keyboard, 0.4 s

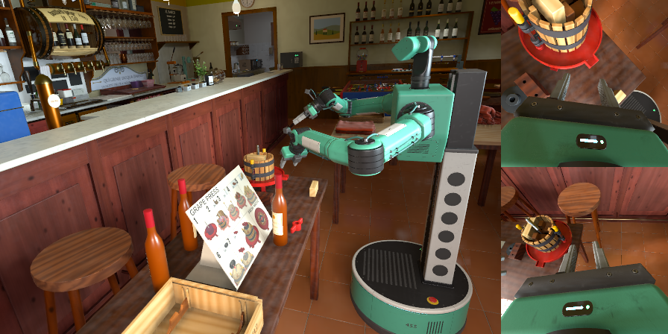R 224 382 1707, -81 58 8, 10 0 100, 33. L 146 507 1377, -21 78 59, 95 1 32, 56. Base. Camera 665, -2 35 94, 100 6 0

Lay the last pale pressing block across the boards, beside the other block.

L> d35 f21 s25 i5 e14 j1
